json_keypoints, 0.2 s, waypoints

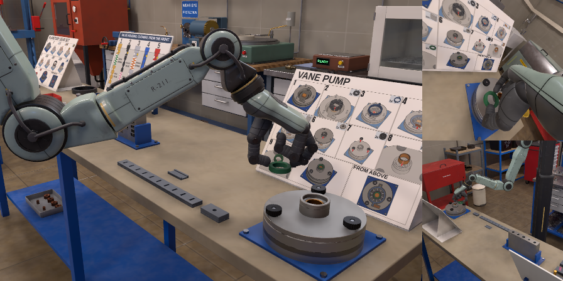R 643 196 125, -1 0 -100, 100 8 -1, 22, tips 22 28 129, 23 84 131, 9 54 76, -13 51 67. Base. Camera 622 -575 430, -14 94 -31, 99 15 0
{"arm": {"points": [644.5, 195.5, 244.7, 622.1, 194.0, 124.9, 664.2, 197.4, 124.5], "thumb": [22.3, 27.6, 129.1], "index": [22.6, 83.6, 130.7], "middle": [8.5, 54.4, 75.6], "ring": [-13.4, 51.4, 67.2]}, "base": [0.0, 0.0, 0.000]}

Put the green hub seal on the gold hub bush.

{"arm": {"points": [683.4, 166.2, 235.9, 669.8, 164.8, 116.0, 696.6, 166.9, 115.9], "thumb": [22.7, 31.8, 127.6], "index": [23.5, 78.1, 129.0], "middle": [8.7, 53.6, 76.2], "ring": [-13.4, 50.5, 67.6]}, "base": [0.1, 0.0, 0.000]}
